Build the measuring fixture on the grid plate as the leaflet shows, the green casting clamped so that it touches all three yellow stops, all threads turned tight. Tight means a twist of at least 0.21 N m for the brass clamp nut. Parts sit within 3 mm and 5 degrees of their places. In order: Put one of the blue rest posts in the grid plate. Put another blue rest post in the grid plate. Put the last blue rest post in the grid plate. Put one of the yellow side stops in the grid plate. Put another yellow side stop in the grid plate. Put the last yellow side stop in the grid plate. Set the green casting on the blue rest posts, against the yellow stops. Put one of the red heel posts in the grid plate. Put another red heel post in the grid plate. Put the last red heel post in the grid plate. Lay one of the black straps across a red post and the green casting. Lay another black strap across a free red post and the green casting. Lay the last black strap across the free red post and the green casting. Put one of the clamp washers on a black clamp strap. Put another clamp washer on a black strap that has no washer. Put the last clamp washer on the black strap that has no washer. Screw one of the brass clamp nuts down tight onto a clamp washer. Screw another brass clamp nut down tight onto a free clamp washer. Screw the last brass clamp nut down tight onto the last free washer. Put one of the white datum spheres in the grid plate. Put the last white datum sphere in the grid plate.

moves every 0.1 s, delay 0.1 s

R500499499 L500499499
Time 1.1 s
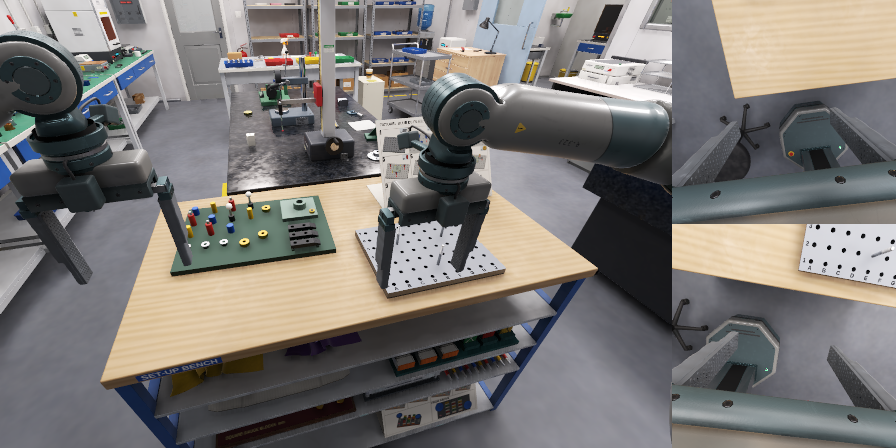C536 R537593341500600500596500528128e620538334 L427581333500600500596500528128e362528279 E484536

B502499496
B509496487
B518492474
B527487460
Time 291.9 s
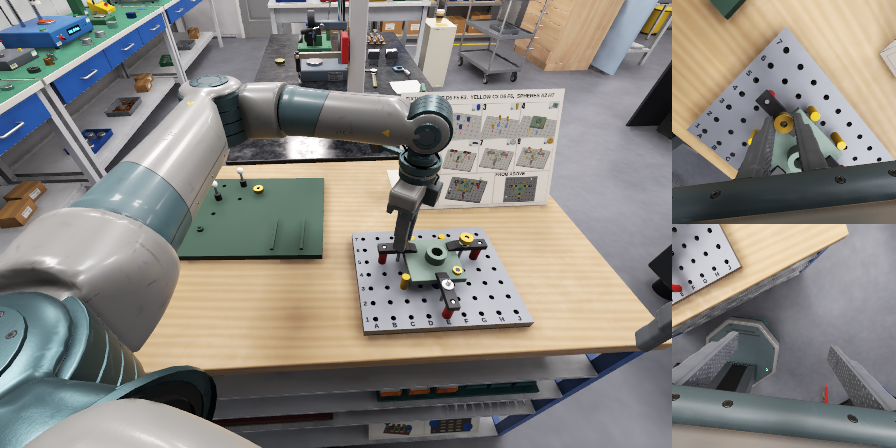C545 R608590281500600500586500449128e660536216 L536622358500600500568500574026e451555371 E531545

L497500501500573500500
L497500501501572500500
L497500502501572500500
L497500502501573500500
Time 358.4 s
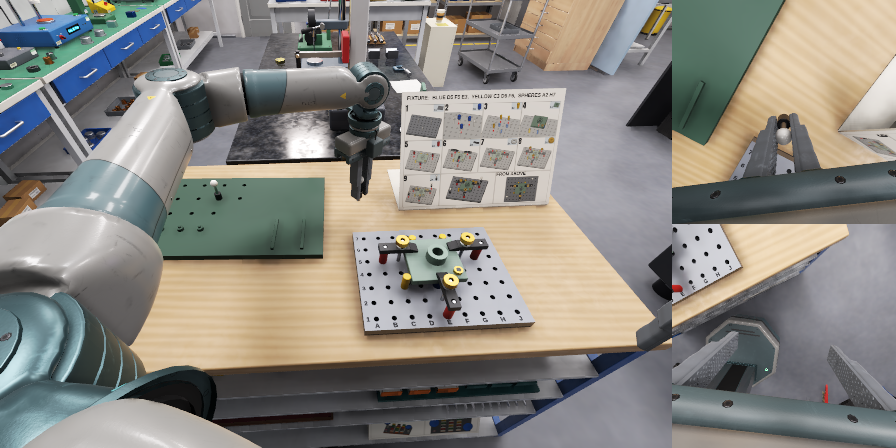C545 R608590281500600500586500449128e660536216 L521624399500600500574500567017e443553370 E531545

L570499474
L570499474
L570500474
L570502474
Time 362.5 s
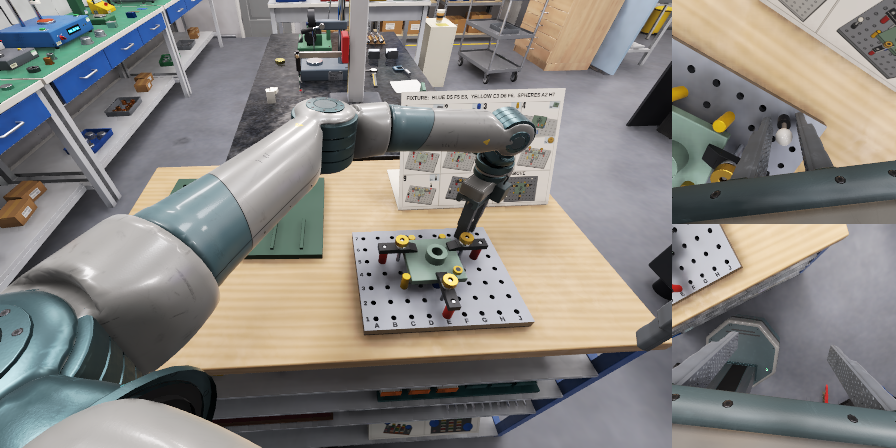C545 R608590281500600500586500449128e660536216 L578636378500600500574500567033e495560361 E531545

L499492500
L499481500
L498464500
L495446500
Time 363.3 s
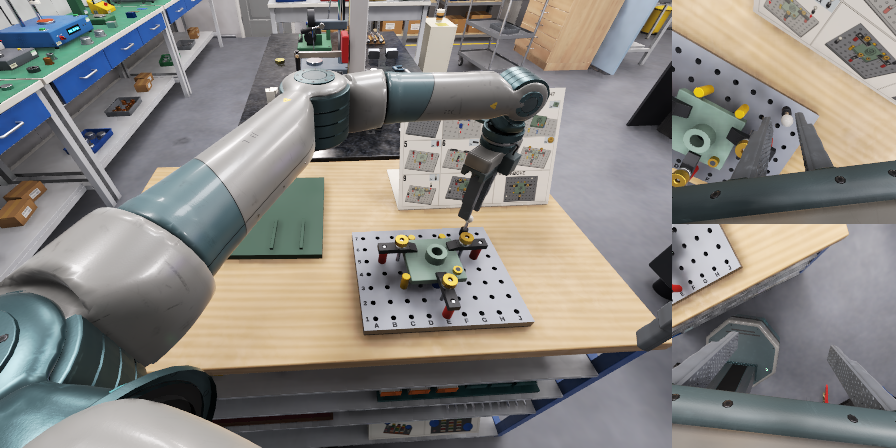C545 R608590281500600500586500449128e660536216 L574614379500600500574500567033e488546364 E531545

L432484514
L426494516
L424498516
L424499516
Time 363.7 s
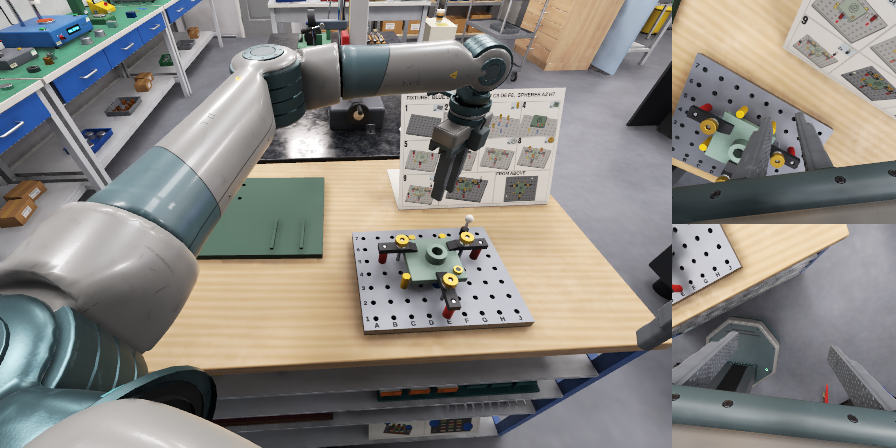C545 R608589281500600500586500449128e660536216 L554608384500600500574499567033e466544369 E531545

L424499515
L424499515
L424499516
L424500516
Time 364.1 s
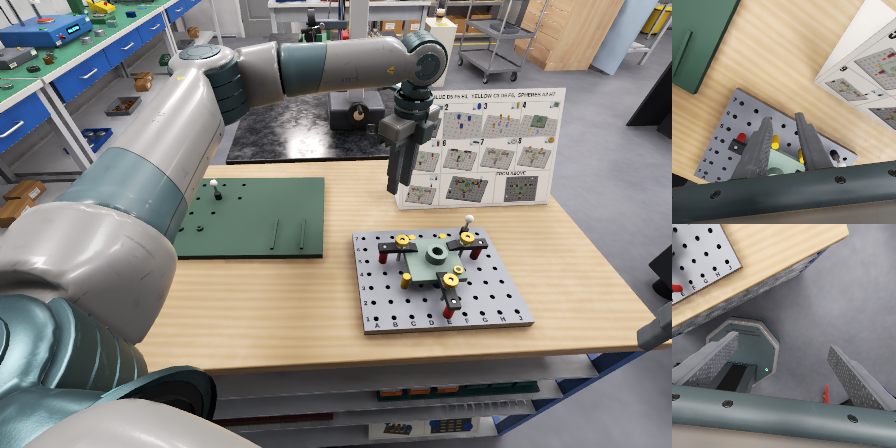C545 R608589281500600500586500449128e660536216 L530608389501600500574499567033e444545370 E531545

L424500516
L424500516e439500488
L424499516
L424499515
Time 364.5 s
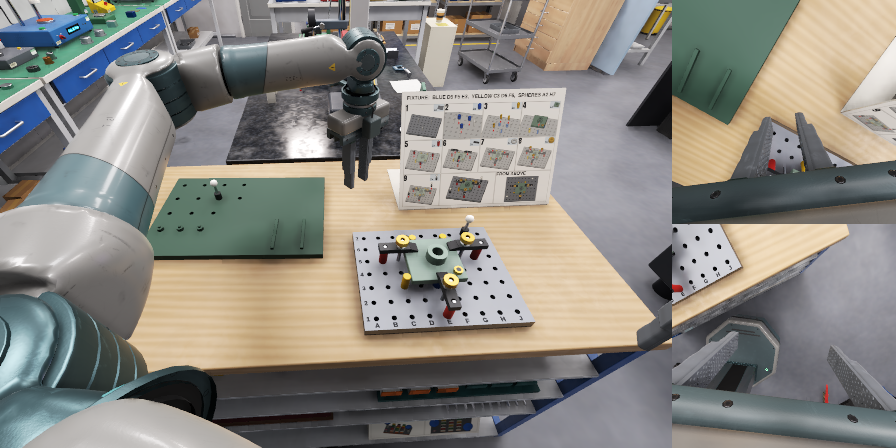C545 R608589281500600500586500449128e660536216 L506608394500600500574500567033e423546366 E531545

L425499515
L425499515
L425499516
L425499516
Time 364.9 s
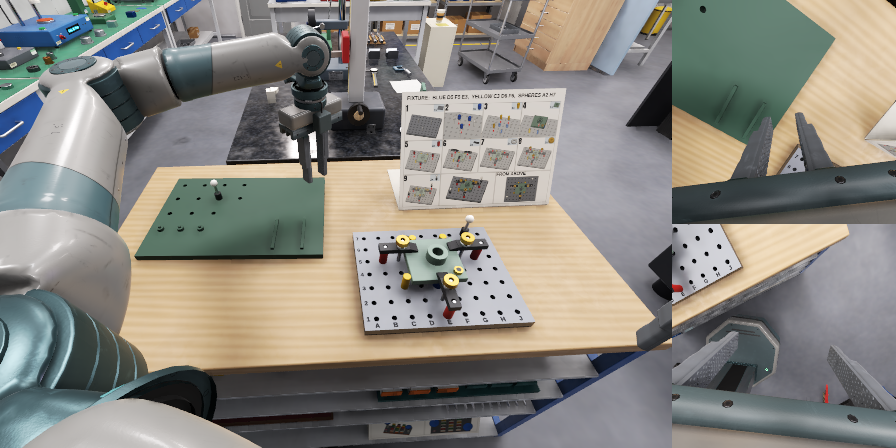C545 R608590281500600500586500449128e660536216 L482608400501600500574500567033e405547359 E531545

L425499516
L425499515
L425499515e463499475
L425500515
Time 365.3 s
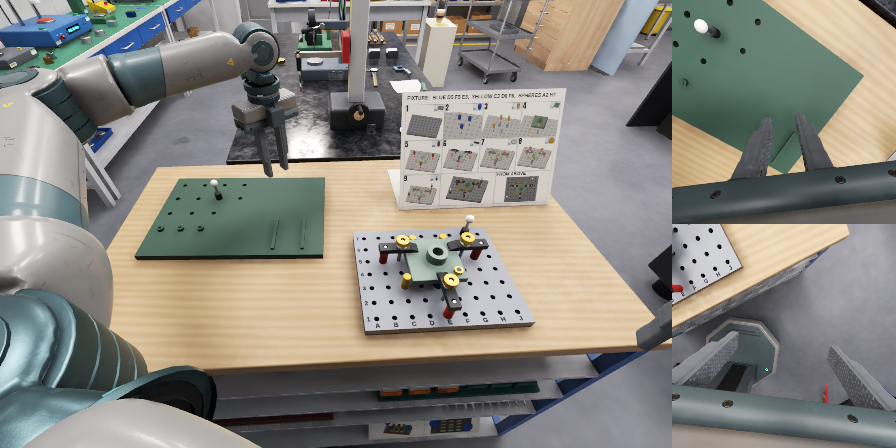C545 R608590281500600500586500449128e660536216 L459608405501600500574500567033e391548351 E531545

L425502515
L425505515
L429513514
L436521513
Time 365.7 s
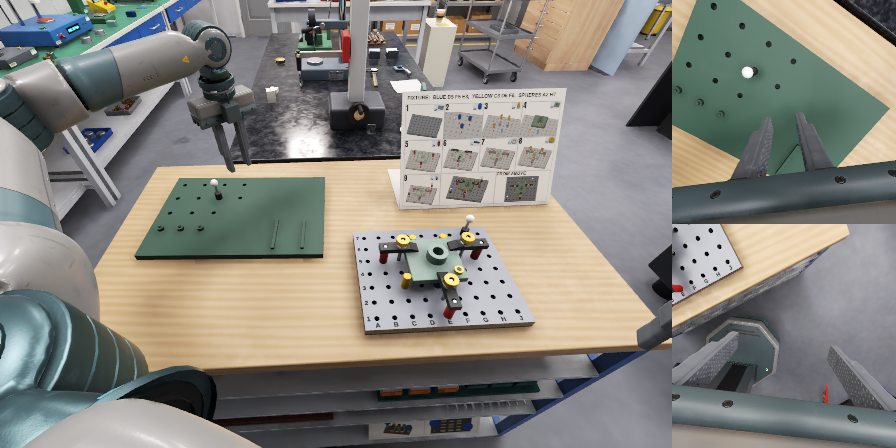C545 R608589281500600500586500449128e660536216 L435609410501600500574500567033e381549343 E531545

L450526510
L467527506
L482522503
hold
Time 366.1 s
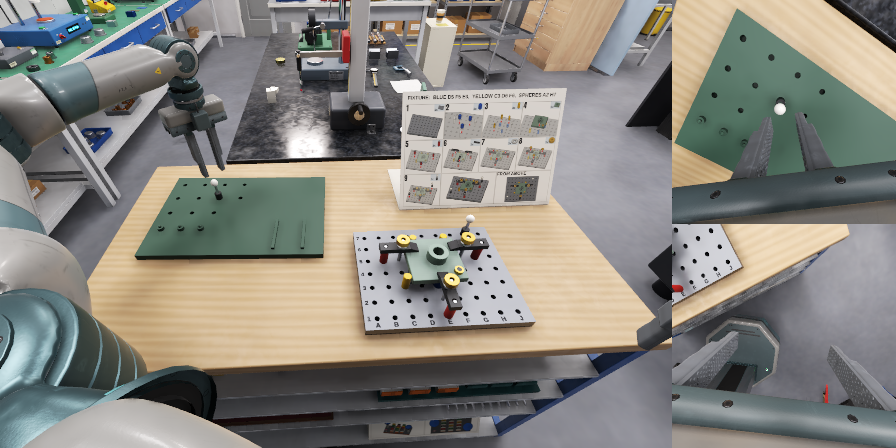C545 R609589282500600500586500449128e661536216 L420618414501600499574500567033e377551340 E531545

hold
hold
L500499498
hold
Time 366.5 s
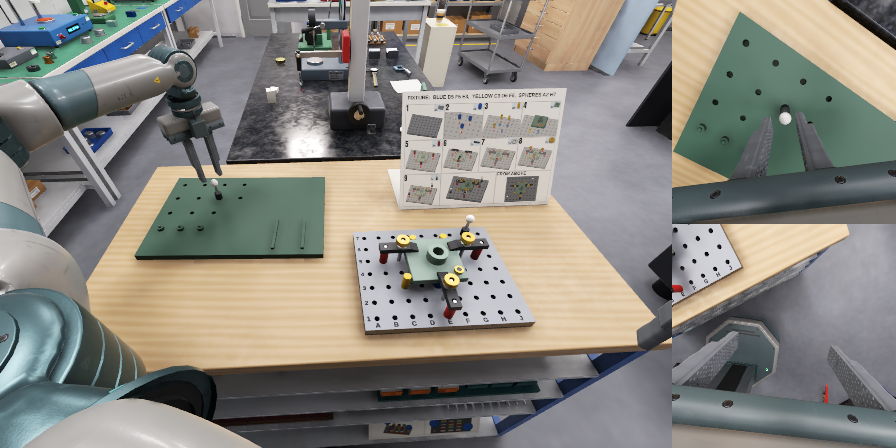C545 R609589281500600500586500449128e661536216 L419620414500600500574500567033e377551339 E531545

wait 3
L502498498
hold
L502498498
hold
hold
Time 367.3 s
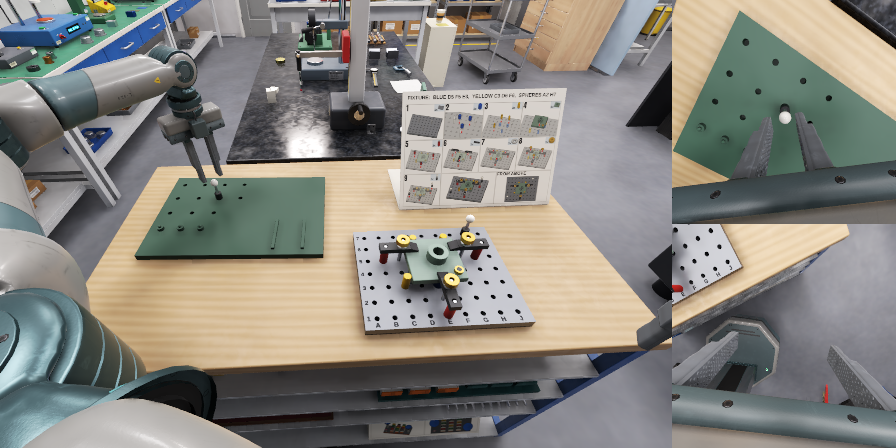C545 R609589281500600500586500449128e661536216 L419620414500600500574500567033e377551339 E531545

hold
L501503499
L502509499
L501520499
L501529499
L500536499
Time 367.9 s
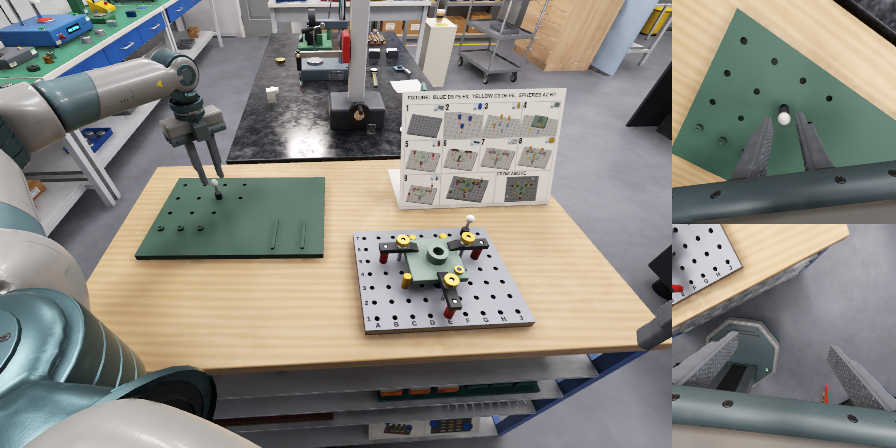C545 R609589282500600500586500449128e661536216 L419624414500600500574500567033e377553340 E531545

L501537499
L500529499
L500518499
hold
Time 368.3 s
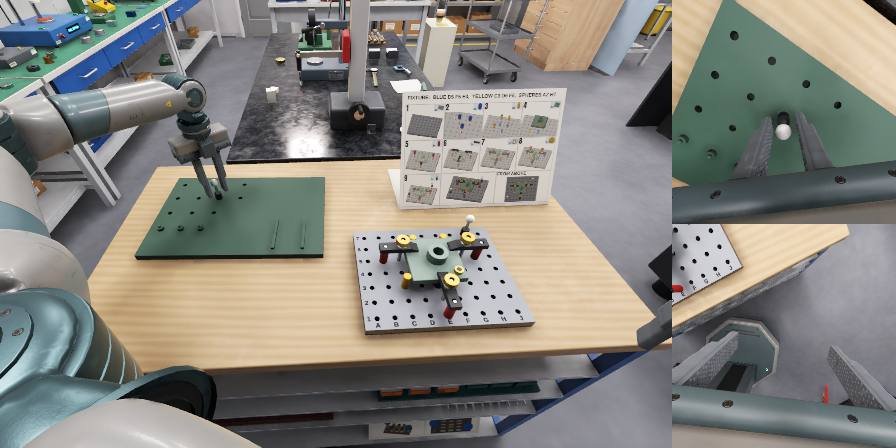C545 R609589281500600500586500449128e661536216 L419635414500600499574500567033e378555340 E531545

hold
hold
hold
L501499498500500500467
hold
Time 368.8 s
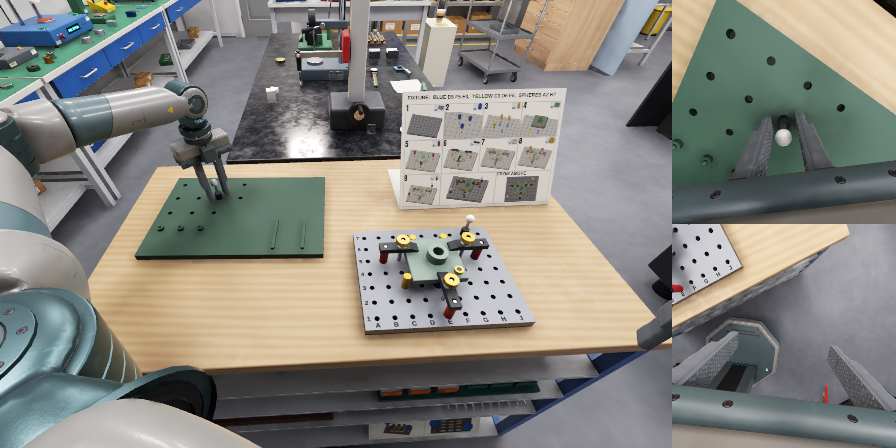C545 R609589281500600500586500449128e661536216 L419636414500600500574500567033e378555340 E531545

hold
hold
L500492499
L500481499
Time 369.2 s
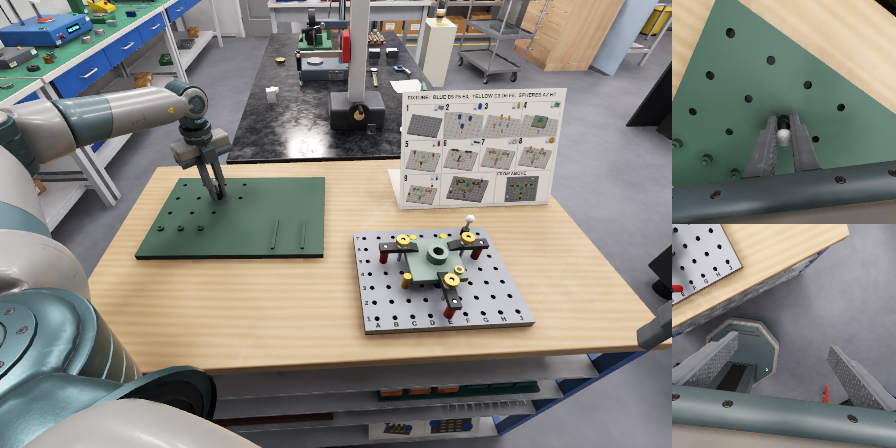C545 R609589281500600500586500449128e661536216 L419636414500600500574500567017e378555340 E531545

L508471492e498491499
L523467480
L538471467
L549478459
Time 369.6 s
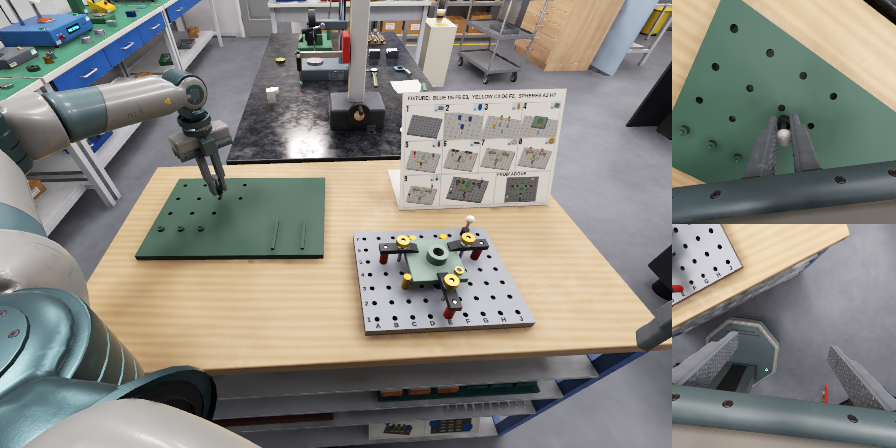C545 R609590281500600500586500449128e661536216 L425628409500600500574500567017e377553339 E531545

L555486454
L557491452
L558494450
L559496450e513499513
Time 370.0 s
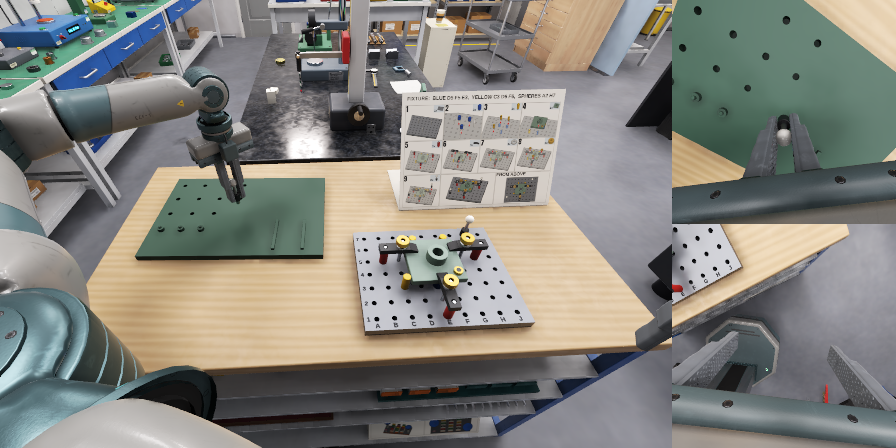C545 R609590282500600500586500449128e661536216 L442625395499600501574500567017e377553340 E531545

L559497450e517498517
L559498450e522498520
L559499450e527499523
L558499450
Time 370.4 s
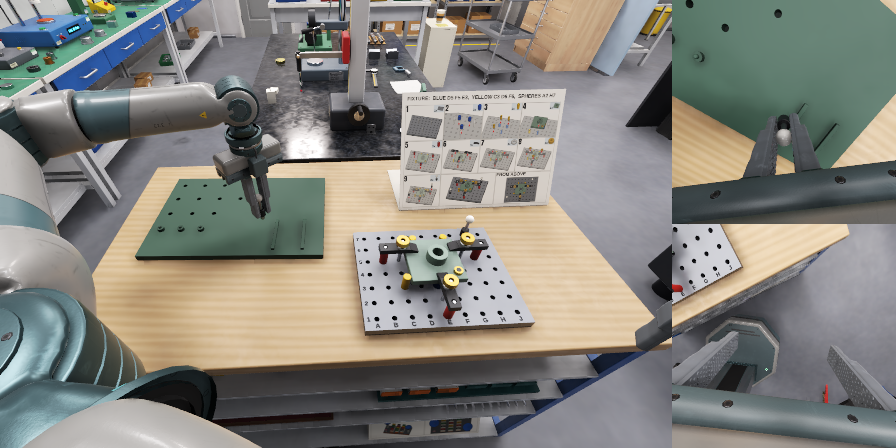C545 R609590282500600500586500449128e660536216 L461624380500600500574500567017e383552346 E531545

L558499450
L558499450
L558499450
L558499450e553500531
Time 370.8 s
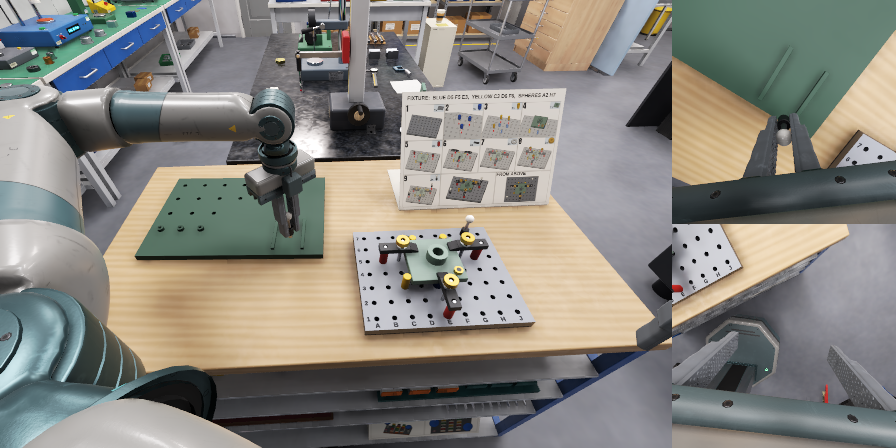C545 R608590282500600500586500449128e660536216 L480624365500600500574500567017e396553354 E531545

L558500450
L558501450
L558501451
L557503451
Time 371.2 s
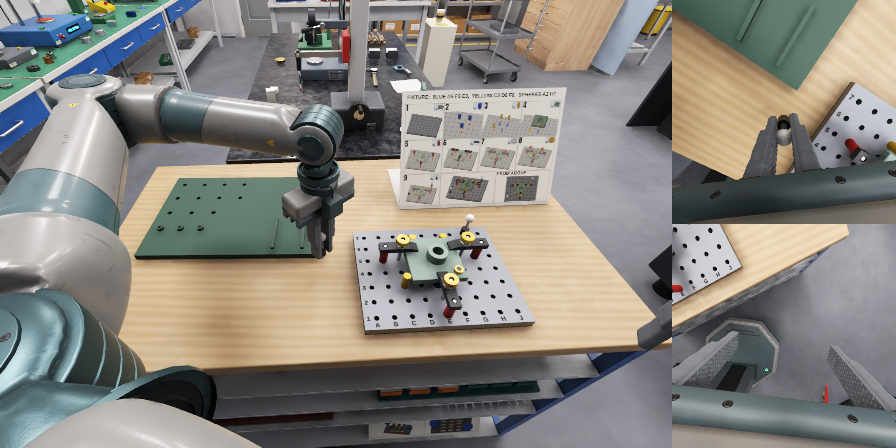C545 R608589281500600500586500449128e660536216 L498624350499600500574500567017e415552364 E531545

L556505452e574504520
L553508454
L544510461
L533512471
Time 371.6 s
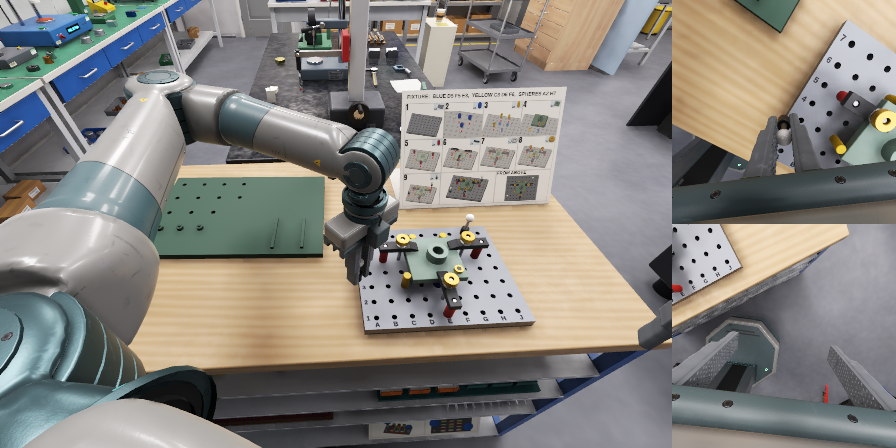C545 R608589281500600500586500449128e660535216 L515626336499600500574500567017e438554370 E531545

L520511481
L510508490
hold
hold
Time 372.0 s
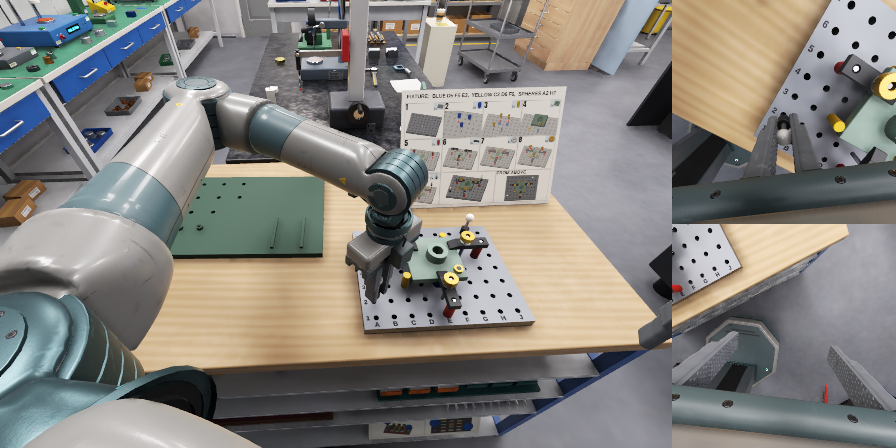C545 R608589281500600500586500449128e660535216 L520629331500600500574500567017e446556370 E531545

hold
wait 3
L497500500
hold
hold
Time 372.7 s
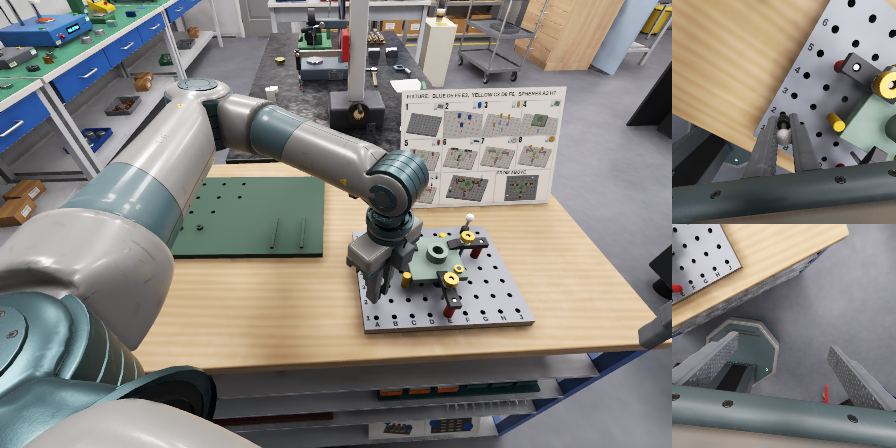C545 R608589281500600500586500449128e660535216 L520629331500600500574500567017e445556370 E531545

hold
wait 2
L499501500
L498504500
L498506499
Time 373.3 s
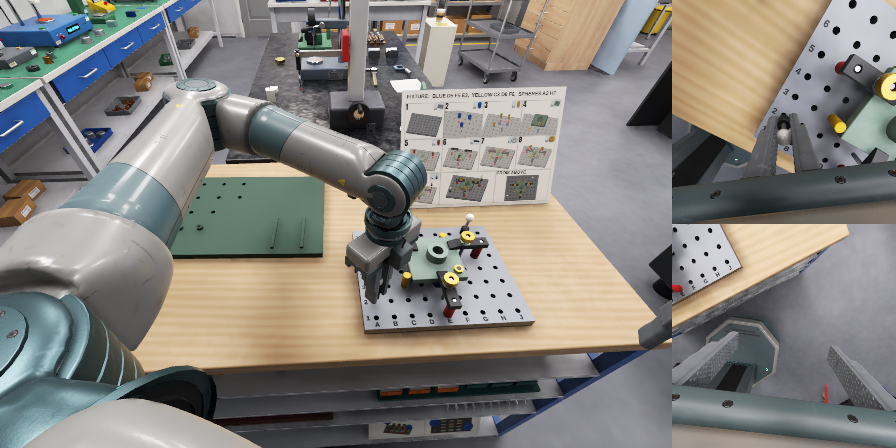C545 R608589281500600500586500449128e660535216 L520629331500600500574500567017e445557370 E531545

L498507499
L499507499
L499507500
L499507500
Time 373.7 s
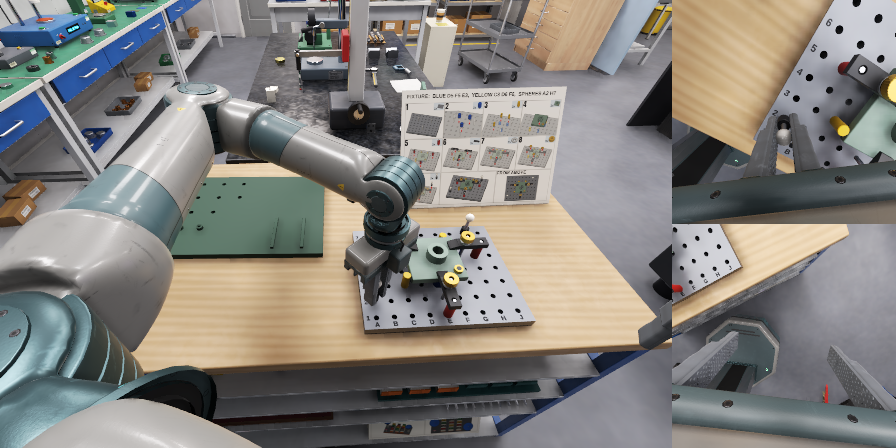C545 R608589281500600500586500449128e660535216 L520632331500600500574500567017e445559370 E531545

L499507500
L499506499
L499504499
hold
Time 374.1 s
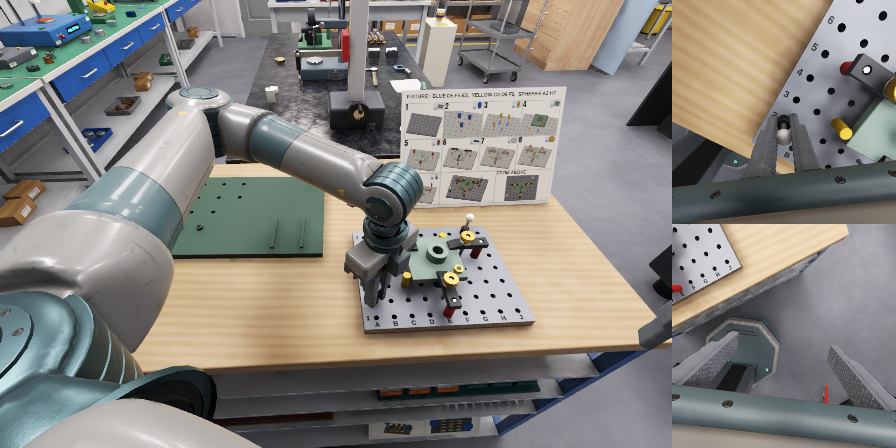C545 R608589281500600500586500449128e660535216 L520634331500600500574500567017e445560370 E531545

hold
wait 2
L499500499500500500523
hold
hold
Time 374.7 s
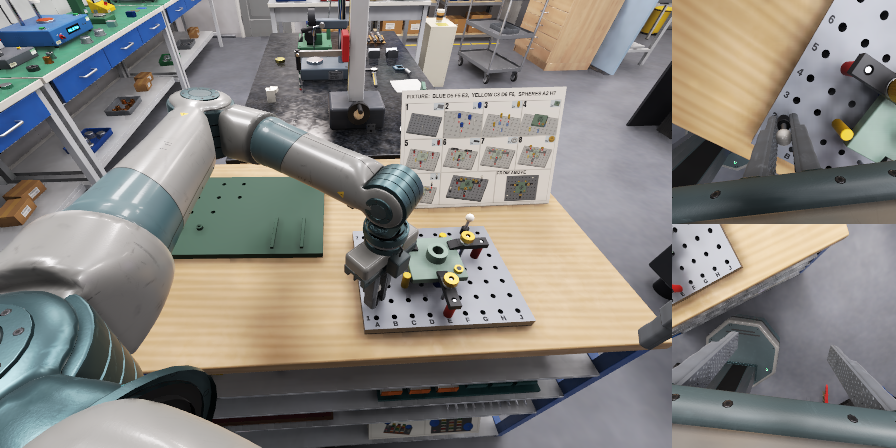C545 R608589281500600500586500449128e660535216 L520634331500600500574500567035e445560370 E531545

L499500500
L499494500
L499485500
L499470499
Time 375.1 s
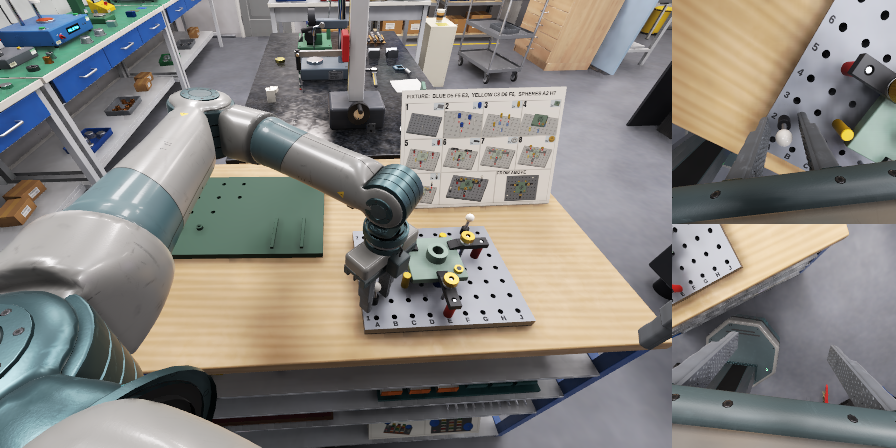C545 R608589281500600500586500449128e660535216 L520633331500600500574500567040e445559370 E531545

L499456499
L499445499
L498439500e497460500
L494438502e494460498
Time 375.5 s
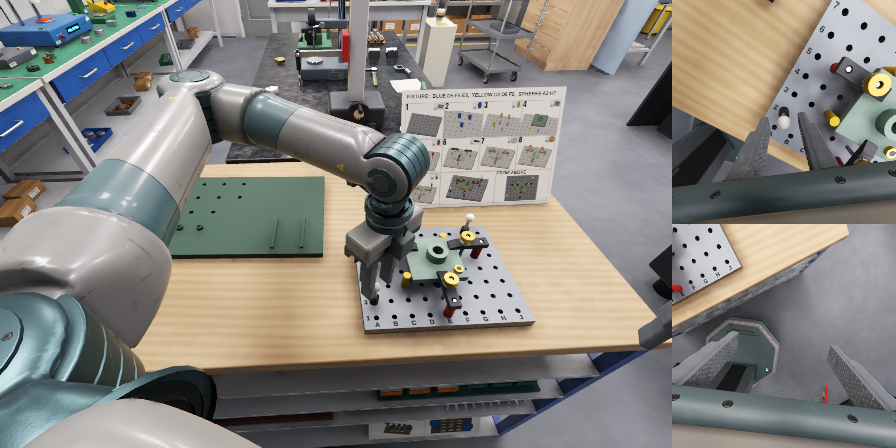C545 R608589281500600500586500449128e660535216 L520618331500600500574500567040e444550370 E531545

L488439505e486459496
L478449511e475470494
L468466516
L465485518
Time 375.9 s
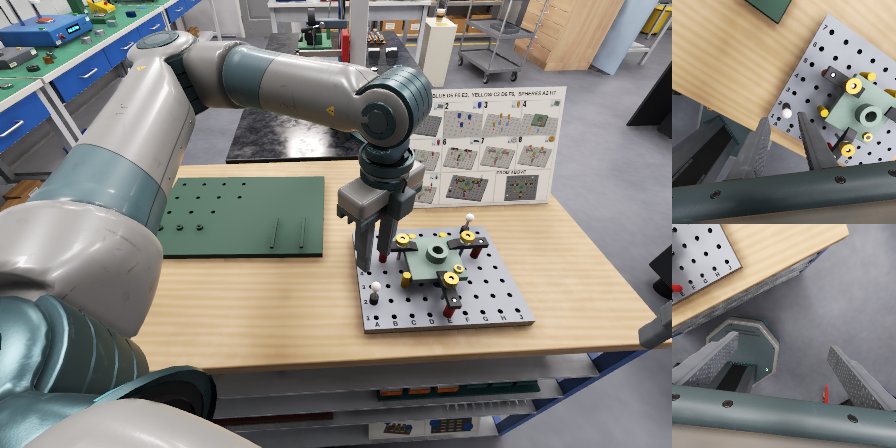C545 R608589281500600500586500449128e660535216 L514601334500600500574500567040e437539369 E531545

L471500515
L480506510
hold
hold
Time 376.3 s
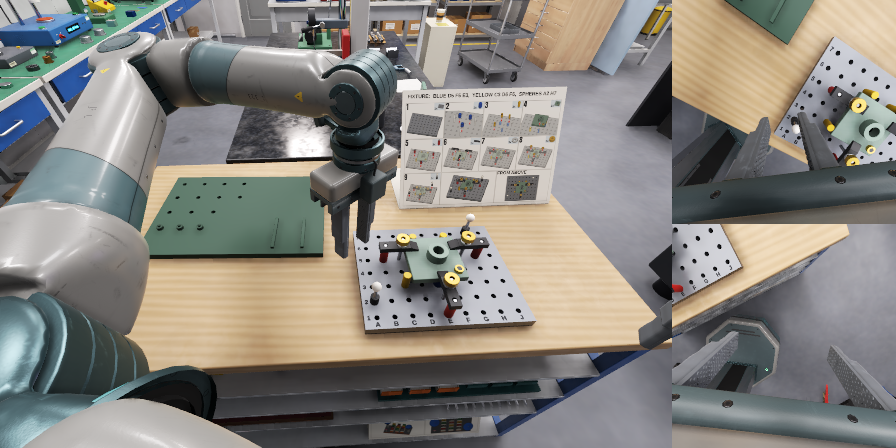C545 R608588281500600500586500449128e660535216 L507602338500600500574500567040e428541367 E531545

hold
hold
L499500499
hold
